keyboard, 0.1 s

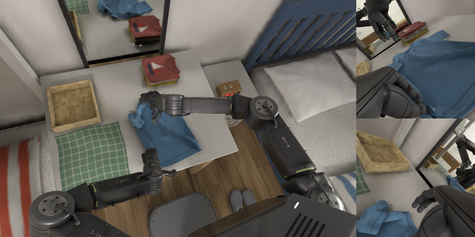R -5 831 403, -9 100 1, -68 -6 73, 53, tips 13 6 105, 20 72 105, 5 71 105, -9 34 55, -18 32 50. L 43 904 204, 18 98 9, 26 4 -96, 0, tips 12 -29 105, 14 -41 105, 5 -38 53, -8 -36 47, -18 -35 43. Base. Camera 1748, 14 91 39, 99 -15 0

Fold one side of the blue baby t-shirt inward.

R> a8 f5 s1 q1 j1 x6 thumb 0 10 -1 index 0 -4 0 middle 0 -4 -1 ring 0 0 -1 little 0 1 -1
